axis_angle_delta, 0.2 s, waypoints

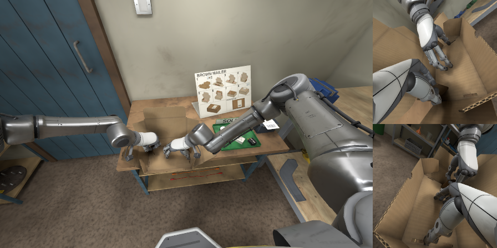R 523 -32 16, 1 1 -100, 34 94 1, 102, tips 9 -7 134, 25 107 135, 6 116 134, -11 110 131. L 580 97 47, 23 7 -97, -30 95 0, 0, tips 18 -42 121, 20 -56 121, 7 -48 68, -11 -46 60. Base. Head -9 46. Camera 130 -13 673, 69 -12 -72, -16 -99 0

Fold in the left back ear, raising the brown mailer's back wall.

right position: -0.1 -0.2 -1.2; rotation: -0.62 0.78 -0.08 0.7; gripper: 8.8; thumb: 0.0 1.2 0.2; index: -0.1 -0.5 0.1; middle: 0.0 -0.5 0.1; ring: 0.0 0.1 0.0
left position: 0.1 0.1 -1.9; rotation: -0.30 0.95 0.00 1.2; thumb: 0.5 -2.4 -1.1; index: 0.4 1.9 -1.3; middle: 0.0 0.0 0.1; ring: 0.0 0.0 0.0
base: 0.0 0.0 0.0
